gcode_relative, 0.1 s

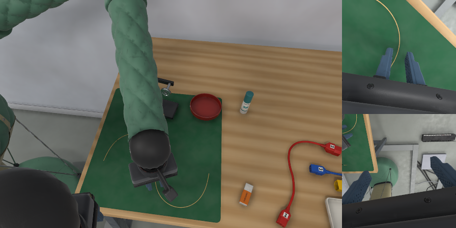R 585 -420 300, 0 0 -100, 0 -100 0, 110. L 669 -212 32, 0 0 -100, -98 -22 0, 24. Camera 696 -468 702, 4 59 -80, 100 -8 -1

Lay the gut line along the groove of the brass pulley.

T2 G91 G1 X0.7 Y0.5 Z-2.3
